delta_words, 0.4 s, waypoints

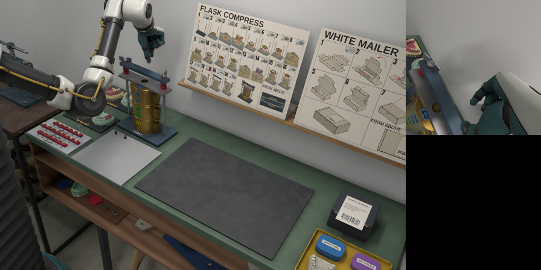R -153 607 1267, 12 99 -2, 10 1 99, 17, tips 15 24 124, 15 69 126, 7 44 74, -10 40 66, -22 39 60. Base. Camera 934, 3 59 80, 100 -5 0

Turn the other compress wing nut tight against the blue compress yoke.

R left 56 down 1 away 41 tipaway 2 cw 28 tipleft 6 open 1t500500500i500500500m500500499r500500500l500500500 B500500500
